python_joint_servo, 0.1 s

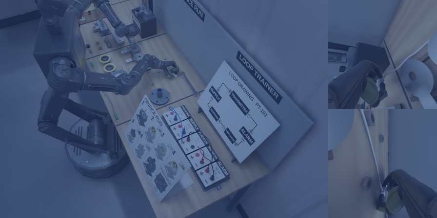R joints 58 -9 -92 52 -2 -59 34, 611 77 1, 54 -50 -68, 72 69 6, 11, tips 15 28 106, 17 64 108, 7 44 74, -10 40 66, -22 40 59. L joints 62 71 -99 124 20 -99 84, 352 430 50, -23 50 -84, -87 -48 -5, 2, tips 16 -35 105, 19 -58 106, 7 -45 62, -11 -43 55, -22 -42 51. Torso joints 459. Base. Camera 411 -1055 1294, 6 56 -82, 99 -11 -1
right.servo_j([1.007, -0.149, -1.597, 0.905, -0.036, -1.038, 0.598])
right.gripper.move(0.011)
right.move_thumb(0.015, 0.028, 0.106)
right.move_index(0.017, 0.064, 0.108)
right.move_middle(0.007, 0.044, 0.074)
right.move_ring(-0.010, 0.040, 0.066)
right.move_little(-0.022, 0.040, 0.059)
left.servo_j([1.088, 1.237, -1.720, 2.168, 0.357, -1.723, 1.459])
left.gripper.move(0.002)
left.move_thumb(0.016, -0.035, 0.105)
left.move_index(0.019, -0.058, 0.106)
left.move_middle(0.007, -0.045, 0.062)
left.move_ring(-0.011, -0.043, 0.055)
left.move_little(-0.022, -0.042, 0.051)
torso.move(0.459)
base.move(0.000, 0.000, 0.000)

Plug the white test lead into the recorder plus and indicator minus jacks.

right.servo_j([0.998, -0.149, -1.603, 0.894, -0.033, -1.034, 0.600])
right.gripper.move(0.000)
right.move_thumb(0.018, 0.041, 0.101)
right.move_index(0.020, 0.051, 0.101)
right.move_middle(0.007, 0.044, 0.071)
right.move_ring(-0.010, 0.040, 0.063)
right.move_little(-0.021, 0.040, 0.057)
left.servo_j([1.089, 1.236, -1.719, 2.168, 0.358, -1.723, 1.458])
left.gripper.move(0.000)
left.move_thumb(0.016, -0.040, 0.103)
left.move_index(0.020, -0.052, 0.103)
left.move_ring(-0.010, -0.043, 0.055)
